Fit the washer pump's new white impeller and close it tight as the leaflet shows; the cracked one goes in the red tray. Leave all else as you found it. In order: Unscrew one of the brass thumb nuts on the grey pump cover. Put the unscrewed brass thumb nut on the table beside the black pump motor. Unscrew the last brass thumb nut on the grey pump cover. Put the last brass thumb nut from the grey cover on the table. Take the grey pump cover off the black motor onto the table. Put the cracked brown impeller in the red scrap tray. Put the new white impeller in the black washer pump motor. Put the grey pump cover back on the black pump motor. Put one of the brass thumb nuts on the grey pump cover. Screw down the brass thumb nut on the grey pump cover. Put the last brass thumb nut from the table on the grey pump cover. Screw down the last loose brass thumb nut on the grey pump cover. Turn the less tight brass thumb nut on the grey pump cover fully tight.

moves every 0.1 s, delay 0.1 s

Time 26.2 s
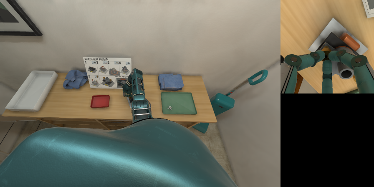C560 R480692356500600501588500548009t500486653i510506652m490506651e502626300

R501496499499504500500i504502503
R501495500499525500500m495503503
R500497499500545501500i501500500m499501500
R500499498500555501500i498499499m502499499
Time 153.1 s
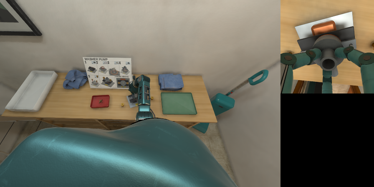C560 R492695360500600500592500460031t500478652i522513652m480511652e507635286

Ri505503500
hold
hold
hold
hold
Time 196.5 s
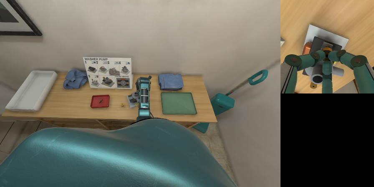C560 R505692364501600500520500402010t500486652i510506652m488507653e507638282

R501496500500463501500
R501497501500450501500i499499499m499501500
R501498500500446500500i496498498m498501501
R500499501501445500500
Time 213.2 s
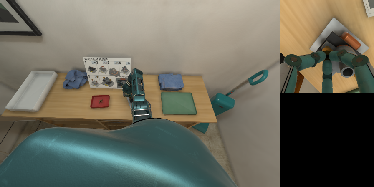C560 R480692355500600500588500547006t500488651i510506651m491505651e502627298

R502508500500544499500t500503499i496498498m503498498
R503507501500555499500
R502507500499558500500t500502500i496497498m504497498
R502507500500558500500t500503500i495497498m505497498
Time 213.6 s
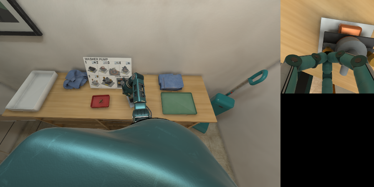C560 R480692356500600500600500497001t500491649i508504649m493504649e503633290

R503507500500557499500t500503499i494497497m506497497
R503507499500556499500t500504498i493496496m507496496
R502506499500553500500t500505498i492495495m508495495
R502500499500535500500t500506498
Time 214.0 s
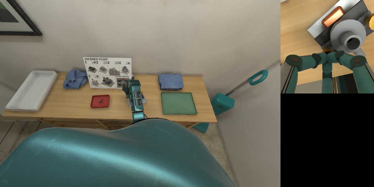C560 R480692356500600500558500419000t500492649i507504649m494504649e502639278

R502494499500512500500t500505498
R501493499500483499500t500495503i505503503m495503503
R500496499500458499500
R500499500500446500500m495503503
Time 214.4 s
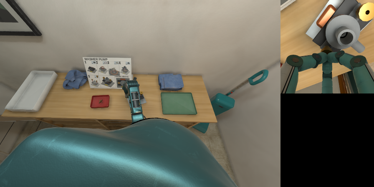C560 R480690355500600500557500418002t500490651i508505650m492504650e501640275

R500499501500444501500
R500500501500444501500
R500500501500444500500
R500499501500444500500
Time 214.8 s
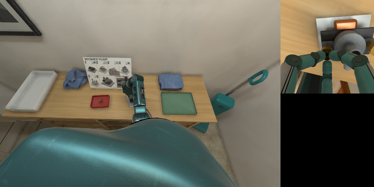C560 R480690355500600500597500476009t500487652i511506652m489507652e503636285

R500500501499446500500
R500505500499465501500
R499511500499488501500
R500510500500518500500
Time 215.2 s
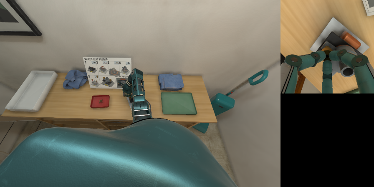C560 R480691355499600500588501547009t500487652i511506652m489506652e502627298

R500509500500543499500i501500501
R501509500499555500500
R500509500499557500500i501501502m499501502
R500509500500558500500
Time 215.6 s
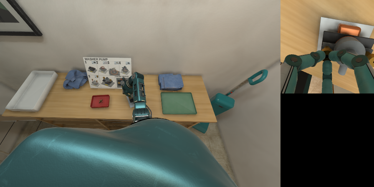C560 R480692356500600500599500489009t500487652i510506651m489506651e503633291

R500509499500558500500i502501502
R500509499500557500500i503502502m499501502
R500508499501554500500
R500503499501537500500i504502503m498501503
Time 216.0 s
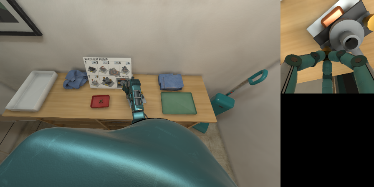C560 R480692356500600499560499420009t500487652i510506651m489506652e501639279

R500497500
R500496500500486500500i504502503
R500497500501460500500i502501501m498501501
R500498500501447501500i499499499m500500499
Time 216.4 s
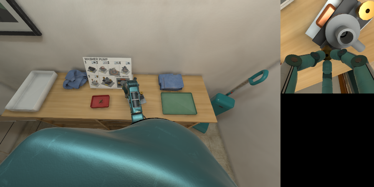C560 R481691355500600499556499417012t500487652i513508654m487507654e501640275

R500498501501444501500i498499498m501499498
R500499502500444500500
R500500502500444500500
R500500502500444501500
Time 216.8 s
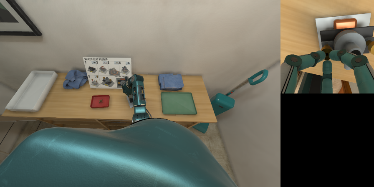C560 R480690355501600500599499485010t500487652i512507653m489507652e503636285

R500500501500445501500
R500504500499463500500
R500511499
R501510500500516500500
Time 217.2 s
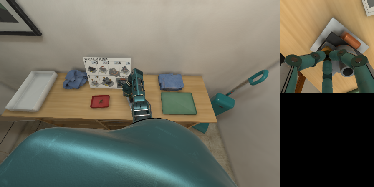C560 R480691355500600500588500547009t500487652i511506652m489506652e502627297

R501509499500541500500
R501509499499554500500
R500509499499557500500
R500509499499558500500i501501502m499500502
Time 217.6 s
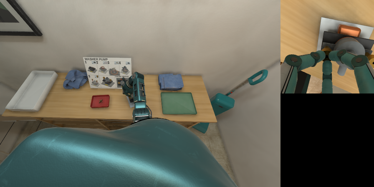C560 R480692356500600500600500491009t500487652i511506651m489506651e503633291

R500509499500558500500i502501502
R500509499500557500500
R500509499500555500500
R499509500501539500500i503502502m499501502
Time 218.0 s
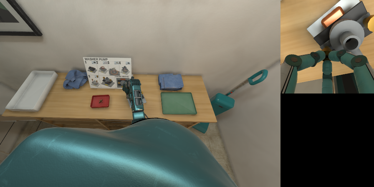C560 R480692356500600499561499421009t500487652i510506652m489506652e501639279

R499509500501517500500
hold
R500509500500501500500m498501502
hold
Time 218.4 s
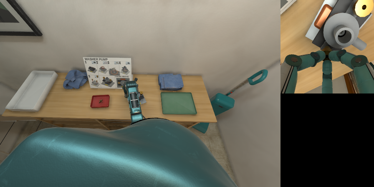C560 R480692356500600500540500408009t500487652i511506652m489506652e500640277

R500504500i504502502
R500498500i504502503m497502503
R500496500500484500500
R500497500500462500500
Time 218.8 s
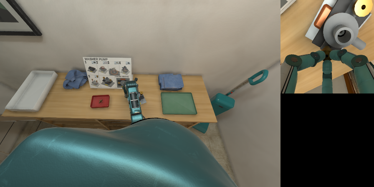C560 R481691355500600499542499409012t500487652i513508654m488507654e500640275

R500498500500448501500i499499499m500500499
R500498500501444501500i498499498m501499498
R501499501501444501500i498499498
R500500502500444500500i499499499
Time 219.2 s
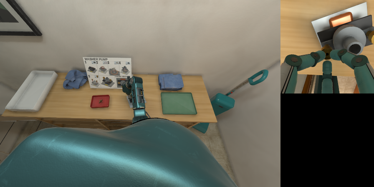C560 R480690355500600500593500463011t500487652i513507653m488507653e502638282

R500500502500444500500
R500500501500444500500
R500504500499460501500
R500510500
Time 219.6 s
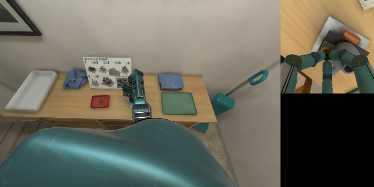C560 R481691355500600501594499533011t500487652i512507653m488507653e502629295

R501510500500513500500
R501510499500539499500
R501509499499553499500m500500501
R500509499499557500500m500500501
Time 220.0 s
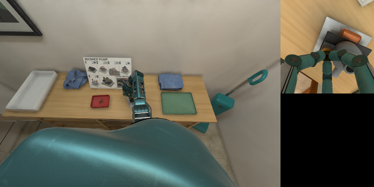C560 R480692356500600501599500514010t500487652i511506652m488507652e502630295

R500509499499558501500
R500509499500558501500
R500509499500557500500i501501502m500500502
R500509499500556500500
